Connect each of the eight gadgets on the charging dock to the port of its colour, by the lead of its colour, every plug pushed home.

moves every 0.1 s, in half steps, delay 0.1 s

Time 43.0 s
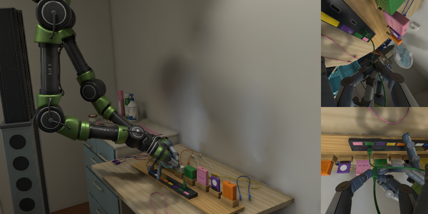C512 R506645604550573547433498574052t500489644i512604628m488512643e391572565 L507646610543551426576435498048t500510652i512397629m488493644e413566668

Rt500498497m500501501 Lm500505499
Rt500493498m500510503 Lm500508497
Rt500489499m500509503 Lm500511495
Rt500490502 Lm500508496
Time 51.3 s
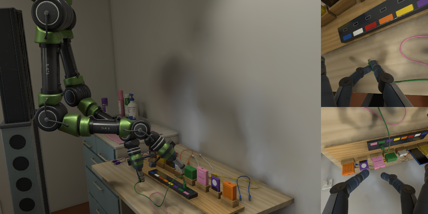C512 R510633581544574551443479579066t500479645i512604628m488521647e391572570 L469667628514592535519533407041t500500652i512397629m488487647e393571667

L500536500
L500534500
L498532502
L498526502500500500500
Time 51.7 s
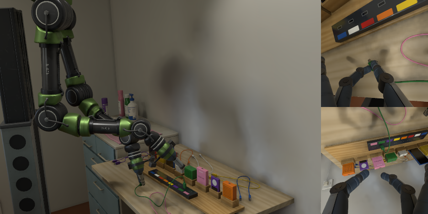C512 R510633581544574551443479580066t500479645i512604628m488521647e391572570 L469672628514592535519533407041t500500652i512397629m488487647e397570665

L496518503
hold
hold
hold
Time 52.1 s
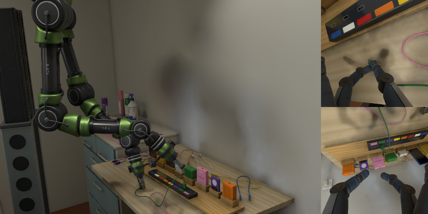C512 R510633581544574551443479579066t500479645i512604628m488521647e391572570 L469675628514592536519533407041t500499652i512397629m488487647e398570664

Lt500502501m500503498
Lt500519504m500489500
Lm500486499
Lt500517503m500485500
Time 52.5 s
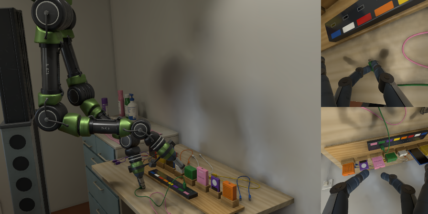C512 R510633581544574551443479579066t500479645i512604628m488521647e391572570 L469675628514592536519533407047t500503653i512397629m488483647e398570664

Lt500516503m500497501
Lt500516503m500505501
Lt500517502m500508500
Lt500517502m500506500
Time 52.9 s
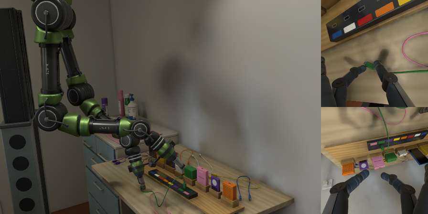C512 R510633581544574551443480579066t500479645i512604628m488521647e391572570 L469675628514592536519533407054t500506654i512397629m488475648e398570664

Lt500518502
hold
Lt500518503m500501500
Lt500518502
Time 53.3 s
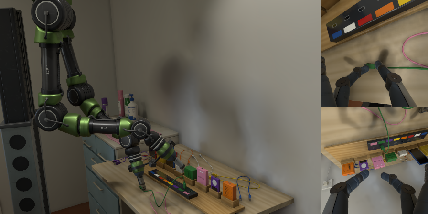C512 R510633581544574551443480579066t500479645i512604628m488521647e391572570 L469675628514592536519533407053t500509653i512397629m488481648e398570664

Lt500518502
Lt500518502
Lt500518502
L498498498
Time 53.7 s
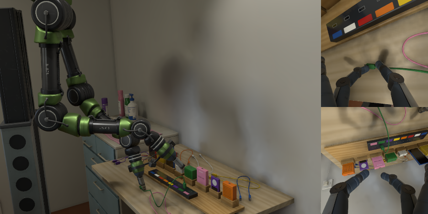C512 R510633581544574551443480579066t500479645i512604628m488521647e391572570 L469675628514592536519533407055t500511653i512397629m488481648e398570664

L498486498
L498474498
L498468500
L498472500
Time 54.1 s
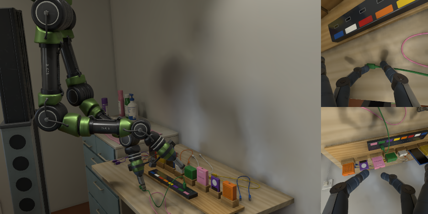C512 R510633581544574551443479580066t500479645i512604628m488521647e391572570 L469673628514592535519533407069t500525655i512397629m488481648e396570665

L496482503m500499499
hold
hold
hold
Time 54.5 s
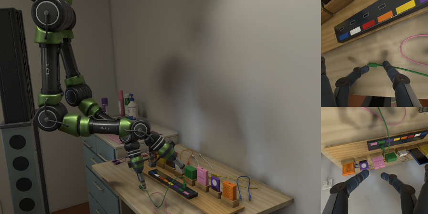C512 R510633581544574551443479579066t500479645i512604628m488521647e391572570 L469669628514592535519533407072t500528655i512397629m488481647e394571667

hold
hold
L498500500
hold
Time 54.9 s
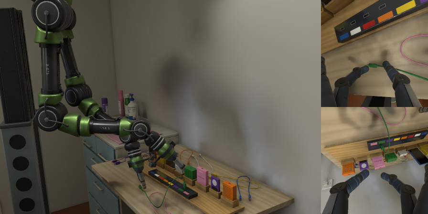C512 R510633581544574551443479579066t500479645i512604628m488521647e391572570 L469669628514592535519533407073t500528655i512397629m488481647e394571667

hold
hold
hold
hold
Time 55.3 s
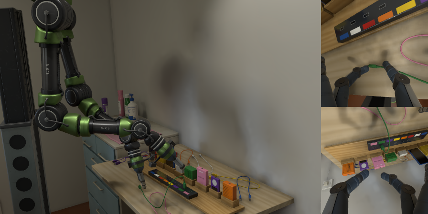C512 R510633581544574551443479579066t500479645i512604628m488521647e391572570 L469669628514592535519533407073t500528655i512397629m488481647e394571667

hold
hold
hold
hold
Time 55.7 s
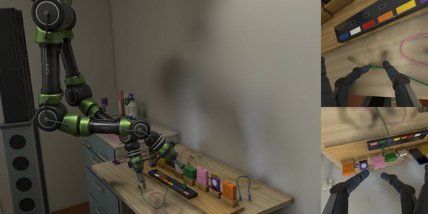C512 R510633581544574551443479579066t500479645i512604628m488521647e391572570 L469669628514592535519533407073t500528655i512397629m488481647e394571667

hold
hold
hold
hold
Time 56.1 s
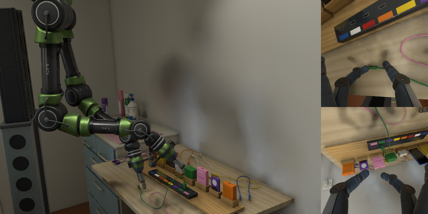C512 R510633581544574551443479579066t500479645i512604628m488521647e391572570 L469669628514592535519533407073t500528655i512397629m488481647e394571667

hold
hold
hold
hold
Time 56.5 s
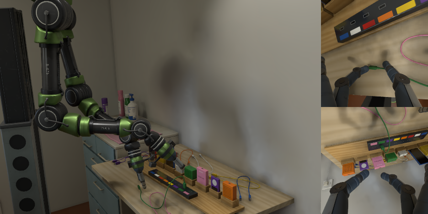C512 R510633581544574551443479579066t500479645i512604628m488521647e391572570 L469669628514592535519533407073t500528655i512397629m488481647e394571667

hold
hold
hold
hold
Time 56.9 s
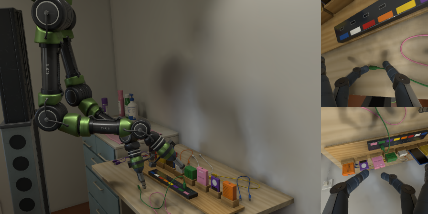C512 R510633581544574551443479579066t500479645i512604628m488521647e391572570 L469669628514592535519533407073t500528655i512397629m488481647e394571667

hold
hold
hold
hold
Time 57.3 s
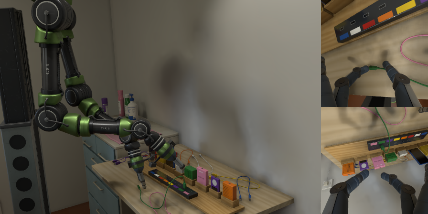C512 R510633581544574551443479579066t500479645i512604628m488521647e391572570 L469669628514592535519533407073t500528655i512397629m488481647e394571667

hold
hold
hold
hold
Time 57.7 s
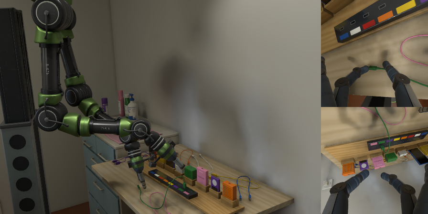C512 R510633581544574551443479579066t500479645i512604628m488521647e391572570 L469669628514592535519533407073t500528655i512397629m488481647e394571667

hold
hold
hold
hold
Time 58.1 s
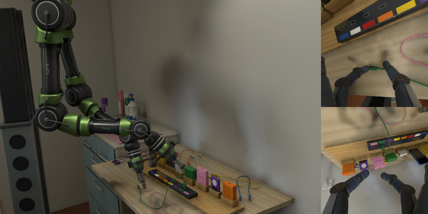C512 R510633581544574551443479579066t500479645i512604628m488521647e391572570 L469669628514592535519533407073t500528655i512397629m488481647e394571667

L498498500500498500500
L496496503496486499500
L497494507491474497500
L495494509487466496500
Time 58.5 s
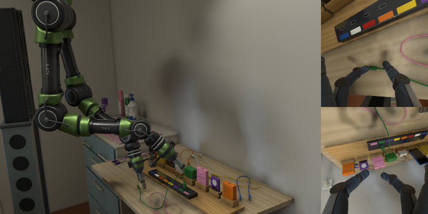C512 R510633581544574551443479579066t500479645i512604628m488521647e391572570 L469669628513593535523532408073t500528655i512397629m488481647e394571667

L496494511487462496500
L496494511485460496500
L496494511485460496500
L496494511487462496500
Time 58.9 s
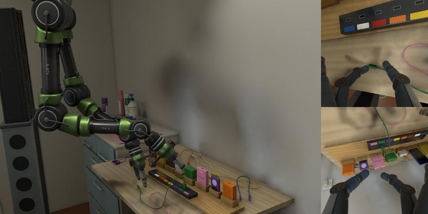C512 R510633581544574551443479579066t500479645i512604628m488521647e391572570 L469668630507595530544524413073t500528655i512397629m488481647e391572669

L495494509487464496500
L497496505491474497500
L496498503
hold
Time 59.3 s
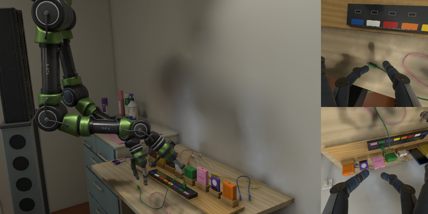C512 R510633581544574551443479579066t500479645i512604628m488521647e391572570 L468668631504597524560517422073t500528655i512397629m488481647e389572671

hold
hold
Lt500503500i500501501m500497501
Lt500515499i500508506m500484504
Lt500531496i500518513m500468504
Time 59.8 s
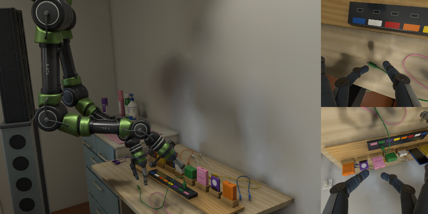C512 R510633581544574551443479579066t500479645i512604628m488521647e391572570 L468668631504597524561517422078t500533655i512399630m488476648e389572671

Lt500535494i500524516m500454500
Lt500533491i500522512m500464497
Lm500475495
hold
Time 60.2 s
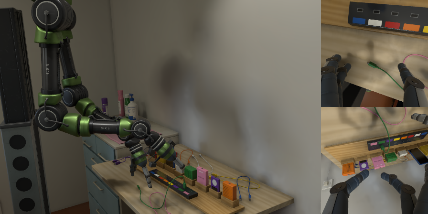C512 R510633581544574551443479579066t500479645i512604628m488521647e391572570 L468668631504597524561517422126t500572647i512424646m488432648e389572671

hold
hold
Lt500493500i500487494m500505500
Lt500480504i500477487m500520505
Lt500465506i500477486m500526506
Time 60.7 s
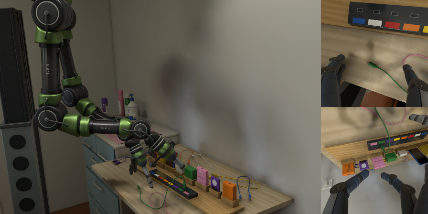C512 R510633581544574551443479579066t500479645i512604628m488521647e391572570 L468668631504597524561517422126t500571646i512420644m488430647e389572671

Lt500464503i500481487m500526504
Lt500471499m500525502
Lt500481495m500519499
Lt500488495m500514498
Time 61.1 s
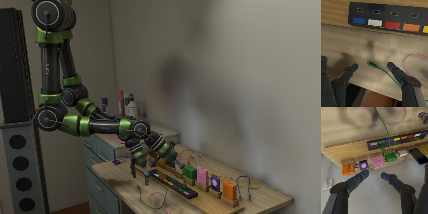C512 R510633581544574551443479579066t500479645i512604628m488521647e391572570 L468668631504597524561517422085t500531649i512397629m488461653e389572671

Lt500493497m500510497
Lm500508497
Lm500508496
hold
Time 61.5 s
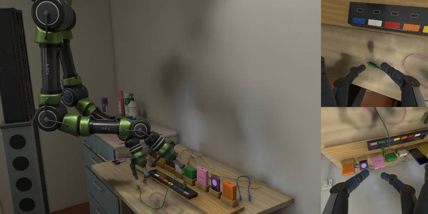C512 R510633581544574551443479579066t500479645i512604628m488521647e391572570 L468668631504597524561517422071t500523646i512397628m488473650e389572671

hold
L496496503487498506500
L494492503473496509500
L494488503453492500500
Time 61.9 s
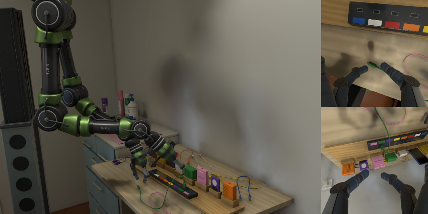C512 R510633581544574551443479579066t500479645i512604628m488521647e391572570 L468667631502598521561515422068t500522645i512397628m488479647e388572672

L498484500444490481500
L499492504454488457500
L499498508473484440500
L496504513493484446500
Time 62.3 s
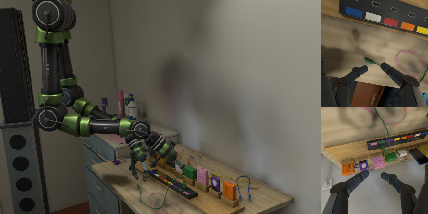C512 R510633581544574551443479579066t500479645i512604628m488521647e391572570 L468666630514599493564485425068t500522645i512397628m488479647e377573678

L494502513504486463500
L495500509506490477500
L497500505507494483500
L498498500505496483500
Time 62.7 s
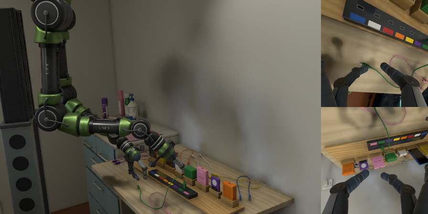C512 R510633581544574551443479580066t500479645i512604628m488521647e391572570 L468666632536593495565471430068t500522645i512397628m488479647e372572681

L498496500505496483500
L495498505505496485500
L492500510508494486500
L493498507508494486500
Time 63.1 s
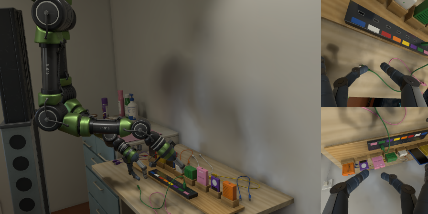C512 R510633581544574551443479579066t500479645i512604628m488521647e391572570 L468666633545590499564468430068t500522645i512397628m488479647e371572682

L499484504512486474500
L503468504517476460500
L504460513522458462500
L504462526522442476500
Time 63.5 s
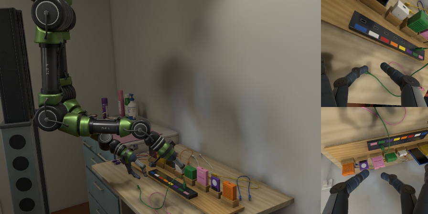C512 R510633581544574551443479580066t500479645i512604628m488521647e391572570 L469663634558581511565462434068t500522645i512397628m488479647e372572683

L496482533519434503500
L484506535512434532500
L473520521499442555500
L470526501488450569500
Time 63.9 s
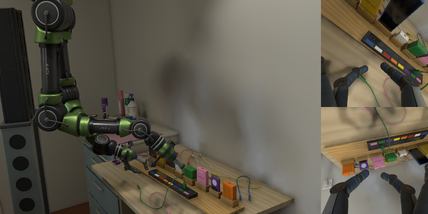C512 R510633581544574551443479580066t500479645i512604628m488521647e391572570 L468660640546580539586470459068t500522645i512397628m488479647e378573677

L474522480476464569500
L484514466468476562500
L496506464465486547500
L503504471471492531500
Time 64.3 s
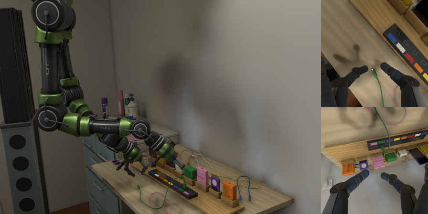C512 R510633581544574551443479579066t500479645i512604628m488521647e391572570 L463664637504595532598502479068t500522645i512397628m488479647e385572672

L503502483481496518500
L503502491489498508500
hold
hold
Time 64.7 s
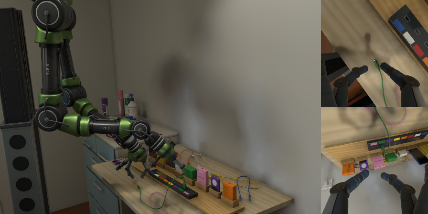C512 R510633581544574551443479579066t500479645i512604628m488521647e391572570 L463665634493597522598511481068t500522645i512397628m488479647e387572671

L498498500
hold
L498506500
L498524502
L498542502500502500500
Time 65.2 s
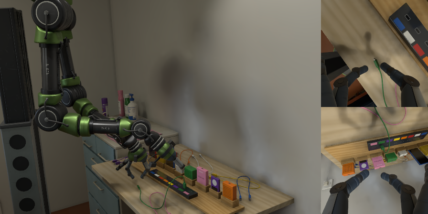C512 R510633581544574551443479579066t500479645i512604628m488521647e391572570 L463666633493597521598511481068t500522645i512397628m488479647e387572671

L498550502
L498548500500502500500
L498542500
L498534500
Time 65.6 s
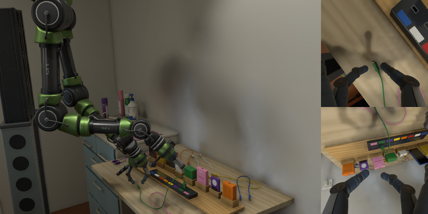C512 R510633581544574551443479580066t500479645i512604628m488521647e391572570 L463674634493597522597511480068t500522645i512397628m488479647e391571668

hold
hold
Lt500502501
L494506501t500504502
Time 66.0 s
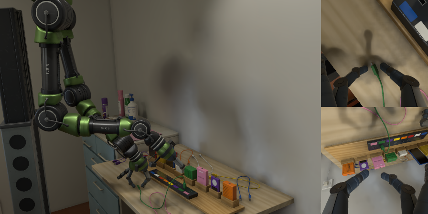C512 R510633581544574551443479579066t500479645i512604628m488521647e391572570 L464677634494597521597511480066t500521645i512397628m488479647e393571667

Lt500505502
Lt500507503
Lt500506502m500505500
Lt500498501m500517497
Lt500483500m500517497
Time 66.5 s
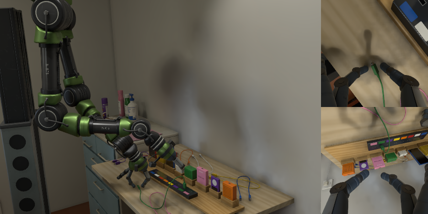C512 R510633581544574551443479579066t500479645i512604628m488521647e391572570 L464677634494598521598510480064t500521645i512397628m488484646e393571667

Lm500514497
hold
Lm500508497
Lt500494499m500513494
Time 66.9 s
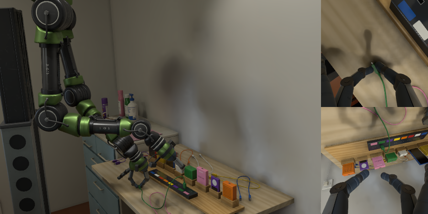C512 R510633581544574551443479579066t500479645i512604628m488521647e391572570 L464677633494598521597510480049t500510647i512397628m488492645e393571667

Lm500517492
Lm500520489
Lm500521487
Lm500521487
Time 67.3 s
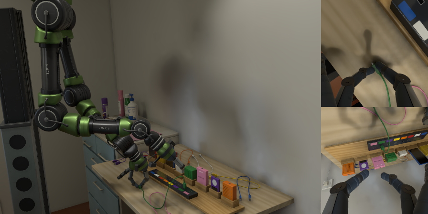C512 R510633581544574551443479580066t500479645i512604628m488521647e391572570 L464676633494598521597510480048t500511648i512397628m488495644e393571667

Lm500521487
hold
hold
hold
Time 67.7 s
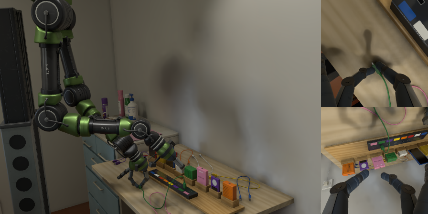C512 R510633581544574551443479579066t500479645i512604628m488521647e391572570 L464676633494598521597510480048t500511648i512397628m488495644e393571667

hold
hold
hold
hold
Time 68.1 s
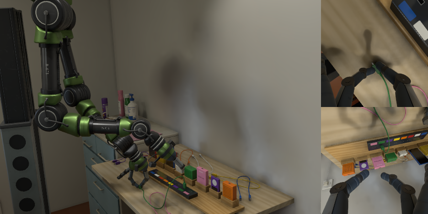C512 R510633581544574551443479579066t500479645i512604628m488521647e391572570 L464676633494598521597510480048t500511648i512397628m488495644e393571667

hold
hold
hold
hold
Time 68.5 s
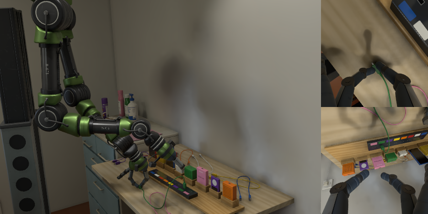C512 R510633581544574551443479579066t500479645i512604628m488521647e391572570 L464676633494598521597510480048t500511648i512397628m488496644e393571667

hold
hold
hold
hold
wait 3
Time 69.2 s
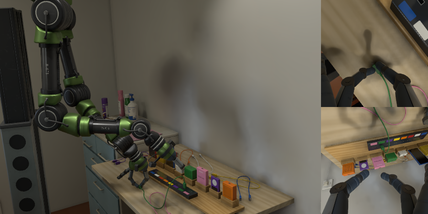C512 R510633581544574551443479579066t500479645i512604628m488521647e391572570 L464676633494598521597510480048t500511648i512397628m488496643e393571667

hold
hold
hold
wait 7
Lm500520488
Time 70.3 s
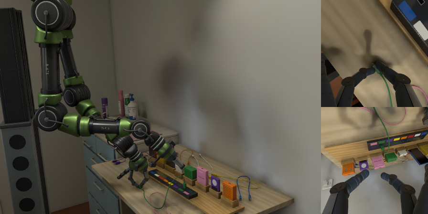C512 R510633581544574551443479579066t500479645i512604628m488521647e391572570 L464676633494598521597510480048t500511648i512397628m488496643e393571667

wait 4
Lm500520489
hold
hold
hold
Lt500505500m500497499
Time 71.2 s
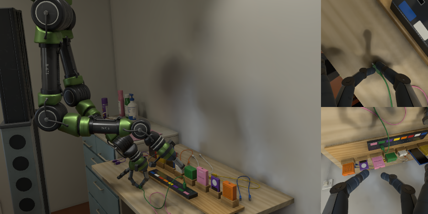C512 R510633581544574551443479579066t500479645i512604628m488521647e391572570 L464676633494598521597510480048t500511648i512397628m488496644e393571667

Lt500512500m500487501
Lt500517499m500487501
Lt500519500m500484502
Lt500524501m500493502
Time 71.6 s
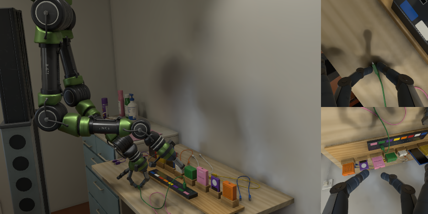C512 R510633581544574551443479579066t500479645i512604628m488521647e391572570 L463677633494597521597511480058t500516645i512397628m488485644e393571667

Lt500525504m500500502
Lt500518506m500504501
Lt500503506
Lt500493505
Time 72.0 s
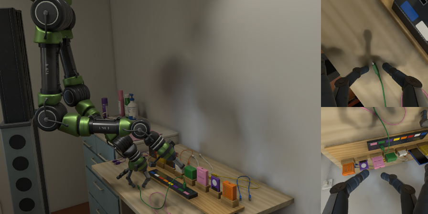C512 R510633581544574551443480579066t500479645i512604628m488521647e391572570 L463676633494598521597510480071t500527646i512397628m488482646e392571667

Lt500489504
Lt500487502m500501500
Lt500487498
Lt500490494
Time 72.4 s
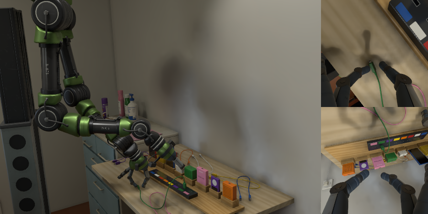C512 R510633581544574551443479580066t500479645i512604628m488521647e391572570 L465675633496598521598509480060t500517652i512397628m488484646e392571667

Lt500504496
L489508506t500511496
L494498503t500511496
L498494502t500516498
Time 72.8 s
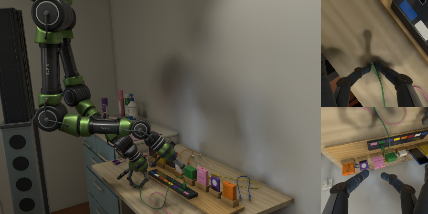C512 R510633581544574551443479579066t500479645i512604628m488521647e391572570 L463677633494597521597511480058t500515645i512397628m488484646e392571667

L500494500t500516501
Lt500502503
Lt500493502
Lt500489501
